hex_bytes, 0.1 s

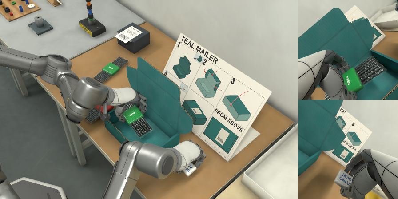R 111 910 558, 13 99 11, 75 -17 64, 34, tips 14 24 134, 25 74 136, 6 74 135, -11 74 131. L -61 917 766, 14 98 11, -85 17 -50, 55, tips 12 -13 134, 24 -84 135, 6 -85 135, -11 -85 131. Base. Camera 1047, 0 74 67, 100 0 0

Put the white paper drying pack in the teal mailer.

800800800800800800D0C8008008008008008008008008008008008008397F58957D87F67659C9800800800800800800800800800800800800800800800
